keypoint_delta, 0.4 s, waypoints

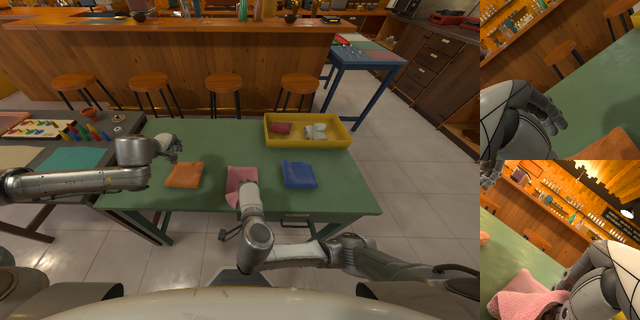R 15 539 296, -2 85 53, -3 -53 85, 4, tips 16 36 135, 25 55 136, 7 58 136, -11 51 131. L -253 482 428, 1 98 18, -1 18 -98, 42, tips 14 -22 134, 25 -79 135, 7 -80 135, -11 -80 131. Base. Head 0 50. Camera 1415, 0 77 64, 100 0 0

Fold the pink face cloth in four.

R498481546504517450504530447t503523492i497488495m499493497r500500500 L499500499500499505500501496t500500500i500499500m500501500 B500500500
